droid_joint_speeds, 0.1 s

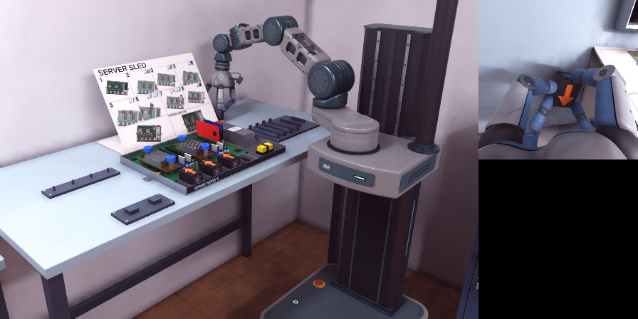R joints 118 -22 54 59 -23 67 -33, -3 -652 38, 15 0 -99, 73 -67 11, 44, tips 0 -15 154, 43 0 157, 0 48 157, -24 0 156. Torso joints 581. Base. Camera 1237 655 584, -66 -64 -39, -69 72 0

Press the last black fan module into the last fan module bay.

[0.01, 0.04, -0.31, 0.12, -0.19, 0.14, 0.10, 0.82, 0.000, 0.000, 0.000, 0.000, 0.000, 0.000, 0.000, 0.000, 0.000, 0.000, 0.010, 0.000, 0.000, 0.000, 0.000, 0.00]
